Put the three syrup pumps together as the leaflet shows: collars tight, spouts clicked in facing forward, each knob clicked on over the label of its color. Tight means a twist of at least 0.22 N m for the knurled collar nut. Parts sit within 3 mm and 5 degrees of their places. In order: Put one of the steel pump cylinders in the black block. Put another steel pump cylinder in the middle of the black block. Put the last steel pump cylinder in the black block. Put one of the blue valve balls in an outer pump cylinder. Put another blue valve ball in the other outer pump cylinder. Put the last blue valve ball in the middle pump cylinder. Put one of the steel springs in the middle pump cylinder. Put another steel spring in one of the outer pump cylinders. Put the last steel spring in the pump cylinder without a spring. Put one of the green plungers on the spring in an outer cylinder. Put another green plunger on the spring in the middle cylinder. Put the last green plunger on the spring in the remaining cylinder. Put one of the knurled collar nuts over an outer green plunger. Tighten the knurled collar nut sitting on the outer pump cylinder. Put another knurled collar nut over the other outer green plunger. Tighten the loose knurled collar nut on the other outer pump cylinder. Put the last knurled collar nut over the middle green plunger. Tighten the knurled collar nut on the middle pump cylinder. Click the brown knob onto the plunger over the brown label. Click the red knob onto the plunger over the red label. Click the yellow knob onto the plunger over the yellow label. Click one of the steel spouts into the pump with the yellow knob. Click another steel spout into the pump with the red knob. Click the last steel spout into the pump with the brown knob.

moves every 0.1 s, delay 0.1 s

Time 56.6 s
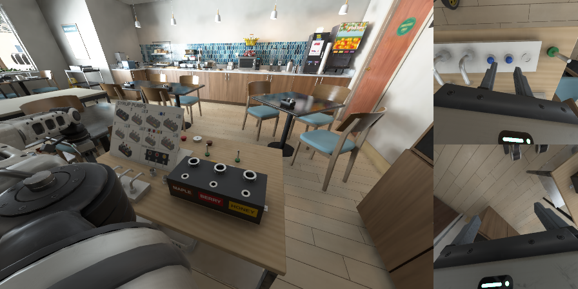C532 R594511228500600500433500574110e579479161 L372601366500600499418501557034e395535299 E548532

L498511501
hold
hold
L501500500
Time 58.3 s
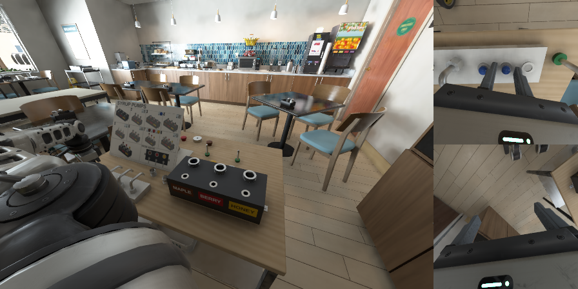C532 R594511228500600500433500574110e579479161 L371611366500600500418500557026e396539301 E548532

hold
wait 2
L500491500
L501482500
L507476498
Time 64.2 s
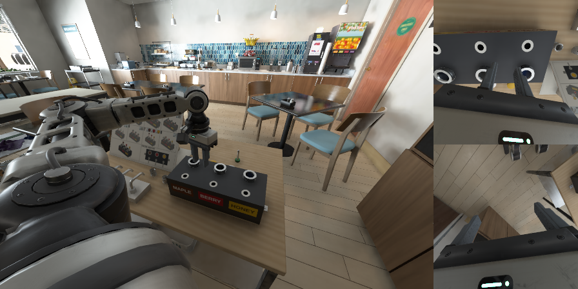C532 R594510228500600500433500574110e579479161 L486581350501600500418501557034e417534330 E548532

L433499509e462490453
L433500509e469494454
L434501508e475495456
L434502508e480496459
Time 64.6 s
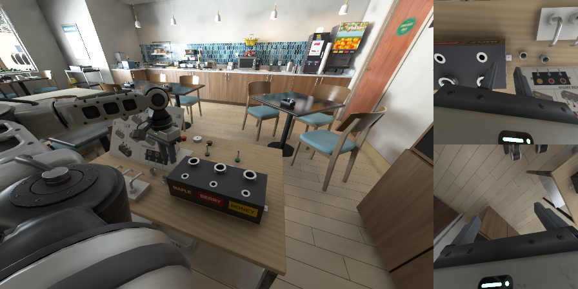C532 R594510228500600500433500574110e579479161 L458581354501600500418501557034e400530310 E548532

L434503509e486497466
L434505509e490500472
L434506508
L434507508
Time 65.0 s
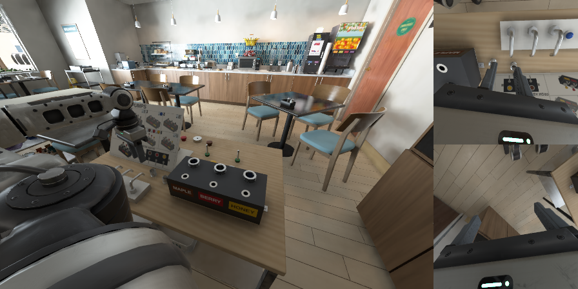C532 R594511228500600500433500574110e579479161 L426583358500600499418501557034e394529294 E548532

L434509509
L436512509
L439516508
L448519507
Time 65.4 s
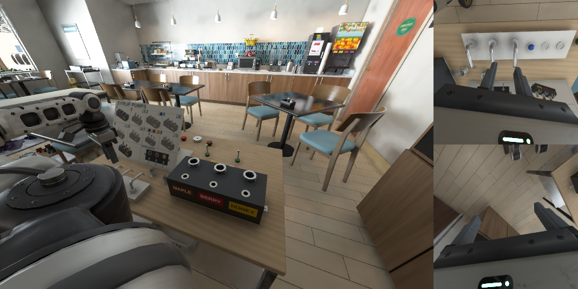C532 R594511228500600500433500574110e579479161 L398587361501600499418501557034e392529289 E548532

L460523506
L475526505
L488529503
L497526502e500512502
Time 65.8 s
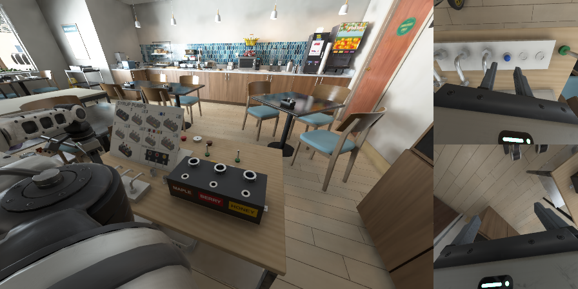C532 R594511228500600500433500574110e579479161 L382598363500600499418501557034e393532292 E548532

L500520501501500500500
L500512501
hold
L501501500
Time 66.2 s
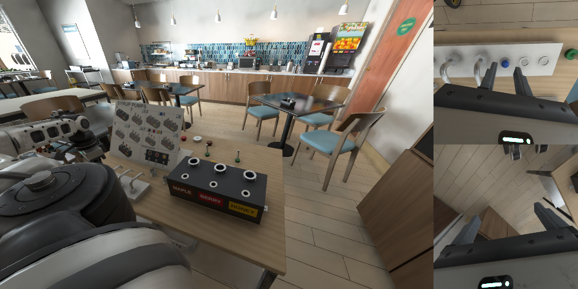C532 R594511228500600500433500574110e579479161 L382605363500600500418500557034e393536293 E548532

hold
hold
L500505499
L501510498
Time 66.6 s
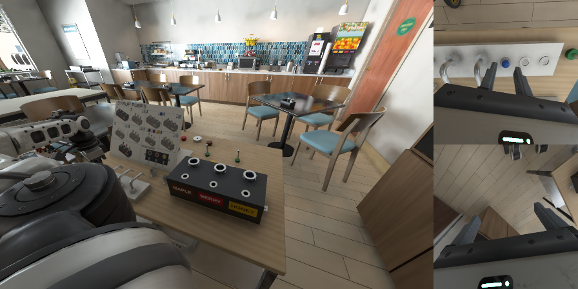C532 R594511228500600500433500574110e579479161 L382605363500600500418500557034e393536293 E548532

L501513499
L500511500
L500508500
L500505500
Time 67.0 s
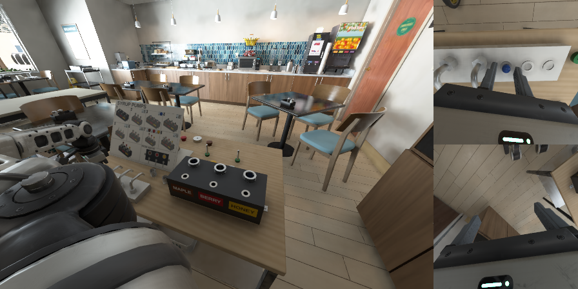C532 R594511228500600500433500574110e579479161 L382610362500600500418500557034e393537293 E548532

hold
hold
L500499500500500500466
hold
L500500500
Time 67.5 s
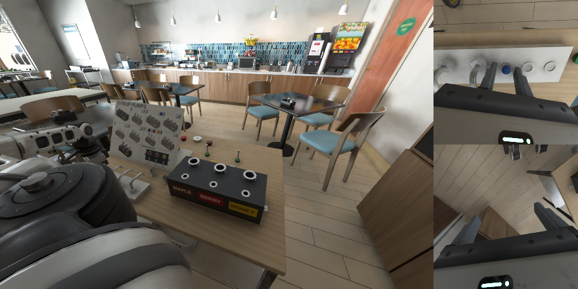C532 R594511228500600500433500574110e579479161 L382611362500600500418500557034e393537293 E548532

hold
hold
hold
hold
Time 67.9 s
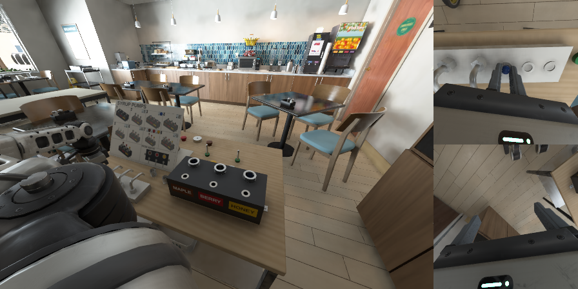C532 R594511228500600500433500574110e579479161 L382611362500600500418500557016e393537294 E548532

hold
L500491500
L500481500
L503473499
L508469499
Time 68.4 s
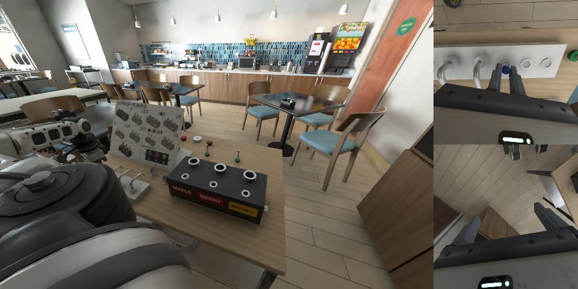C532 R594511228500600500433500574110e579479161 L382607363500600500418500557016e393536293 E548532

L521468499
L534470498
L544473497
L549476496
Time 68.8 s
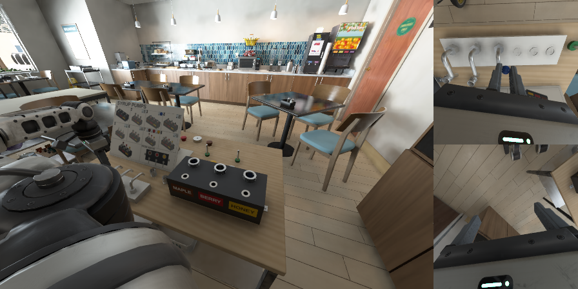C532 R594511228500600500433500574110e579479161 L393592362500600501418499557016e392531290 E548532

L552480496
L553482496e502498507
L554484497e503501512
L555486497e505500517
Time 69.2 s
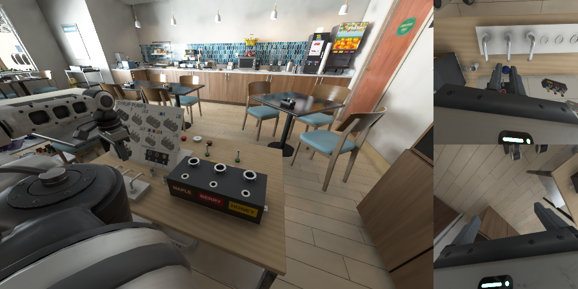C532 R594511228500600500433500574110e579479161 L412584360500600500418500557016e393528291 E548532

L555488497e506502520
L555489496
L555489496
L555491496
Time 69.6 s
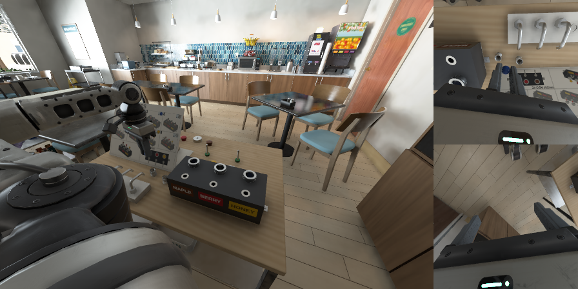C532 R594510228500600500433500574110e579479161 L439578359500600500418500557016e396529299 E548532

L555493496
L556494496
L556495496
L556497497
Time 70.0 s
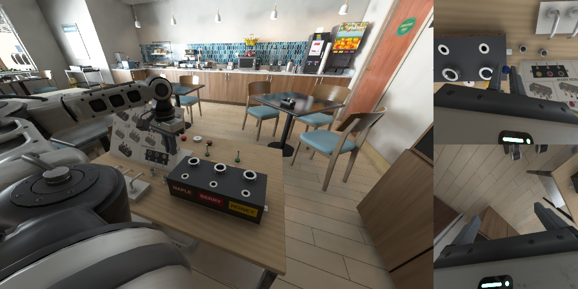C532 R594510228500600500433500574110e579479161 L463575357500600500418500557016e403530314 E548532

L556499497500500500500
L556501497
L554506496
L551510496
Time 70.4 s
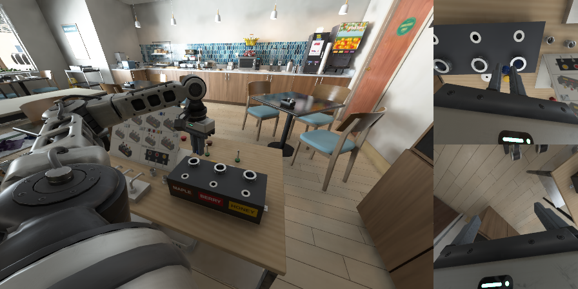C532 R594510228500600500433500574110e579479161 L487575355500600500418500557016e418534331 E548532

L541516497
L530520498e522506512
L516518499e510502505
L506513500
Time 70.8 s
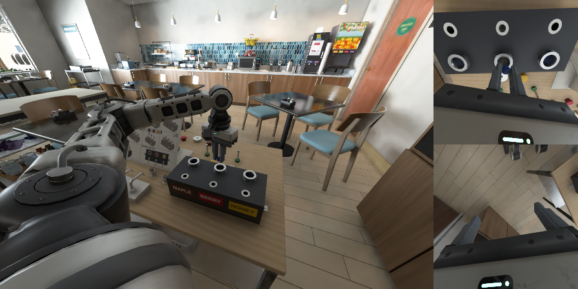C532 R594511228500600500433500574110e579479161 L503582354500600500418500557016e433538340 E548532

L501508500
L500503500
hold
hold
L499505500
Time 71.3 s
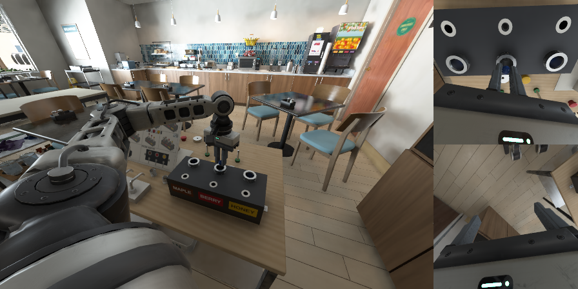C532 R594511228500600500433500574110e579479161 L504585354500600500418500557016e433538340 E548532

L498510500
L499510500
L500508500
hold
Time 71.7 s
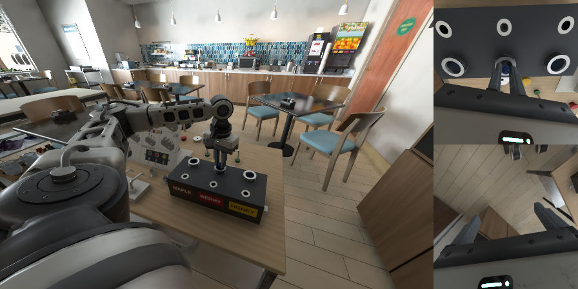C532 R594511228500600500433500574110e579479161 L503588354500600500418500557016e433539340 E548532

hold
hold
L500500500500500500510
hold
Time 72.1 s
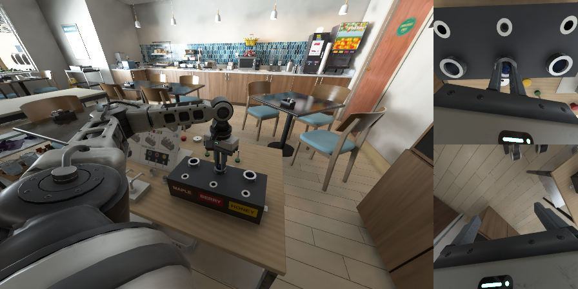C532 R594511228500600500433500574110e579479161 L504589354500600500418500557016e433539340 E548532

hold
hold
L498496500
L496488500
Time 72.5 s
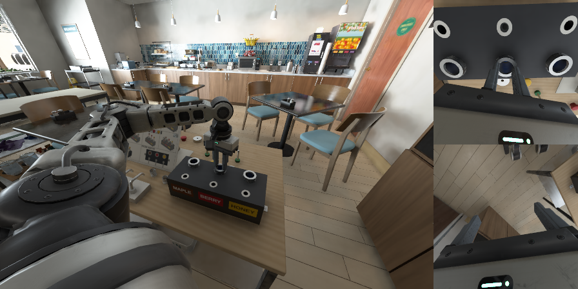C532 R594511228500600500433500574110e579479161 L503589354500600500418500557026e433539340 E548532

L488482503
L475480507
L462484510500500500518
L454490512
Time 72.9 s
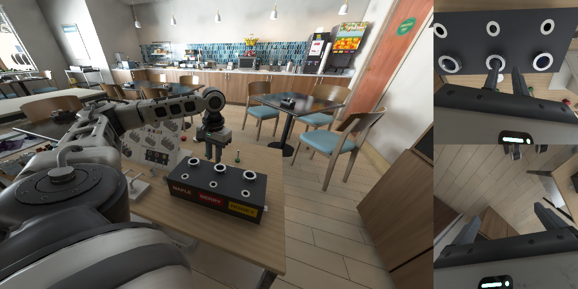C532 R594511228500600500433500574110e579479161 L496582356500600500418500557028e428537337 E548532

L449497513
L448502514
L448506514
L448509514e475493473
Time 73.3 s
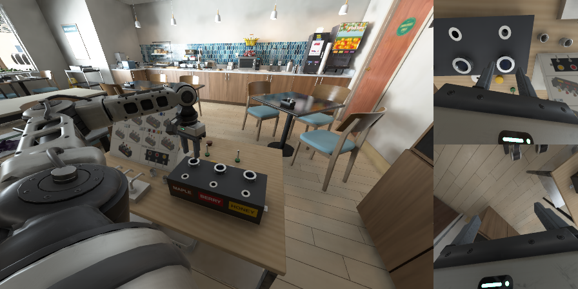C532 R594511228500600500433500574110e579479161 L474581362501600500418500557044e413533326 E548532

L448512513e479494474
L450515513e483494477
L451518513e487495481
L452521513
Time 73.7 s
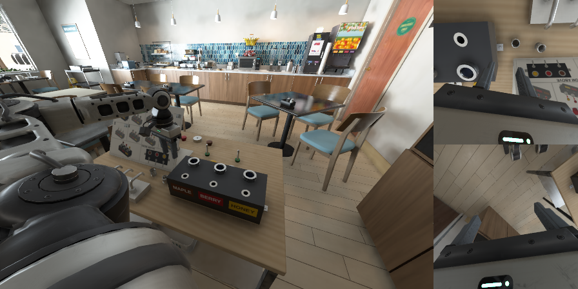C532 R594510228500600500433500574110e579479161 L452586368500600500418500557044e404529315 E548532

L454524512
L458528511
L466531509
L476531507
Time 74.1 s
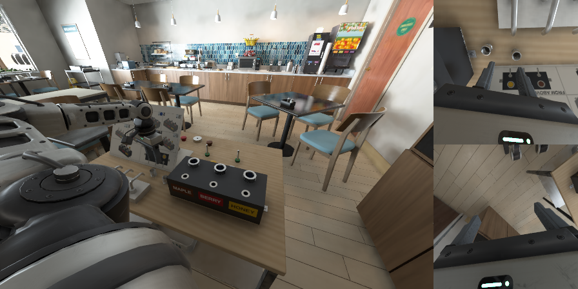C532 R594511228500600500433500574110e579479161 L433598373500600500418500557044e401528310 E548532

L487526504
L495518501
L499510500
L500504500
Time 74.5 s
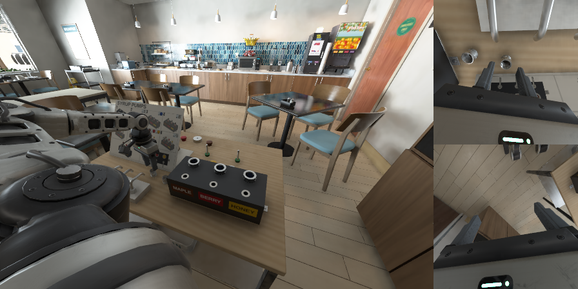C532 R594511228500600500433500574110e579479161 L428608374500600500418500557044e401528311 E548532

hold
L500500500
hold
L500504500
L500510499
